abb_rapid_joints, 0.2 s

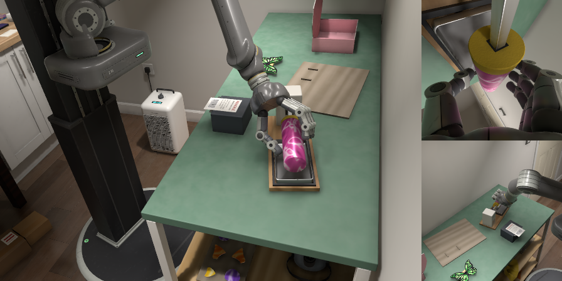R joints -63 63 -44 114 44 -13 -9, 673 115 98, 69 -31 -66, 72 39 57, 75, tips 0 -50 176, 30 47 178, 0 48 178, -30 47 178. Torso joints 888. Base. Camera 1007 -662 750, -50 62 -60, 82 56 -10
MoveAbsJ [-63.5,62.7,-44.2,114.4,44.3,-12.7,-8.5], vmax, fine, tool0;
g_MoveTo 75.1;
Set_thumb [0.0,-50.2,176.0];
Set_index [30.3,47.2,177.7];
Set_middle [0.0,48.2,178.1];
Set_ring [-30.3,47.4,178.2];
Set_torso [888.2];
Set_base [0.0,0.0,0.0];

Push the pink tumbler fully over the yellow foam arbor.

MoveAbsJ [-64.4,62.3,-44.6,115.1,44.5,-12.5,-8.5], vmax, fine, tool0;
g_MoveTo 76.4;
Set_thumb [0.0,-51.1,175.9];
Set_index [30.3,48.3,177.7];
Set_middle [0.0,48.6,177.7];
Set_ring [-30.3,48.3,178.2];
